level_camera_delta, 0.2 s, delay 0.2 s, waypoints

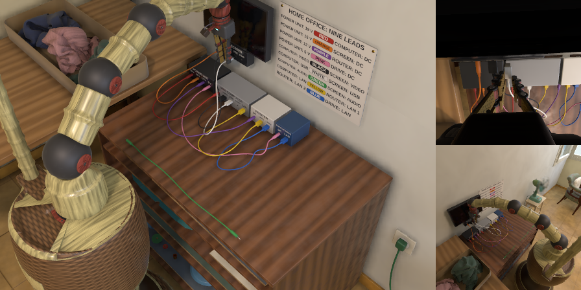R 3 1199 1661, 8 99 7, 68 0 -74, 16. Base. Camera 2063, -2 71 70, 100 2 0

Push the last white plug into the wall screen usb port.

R504500504500501500491 B500501500
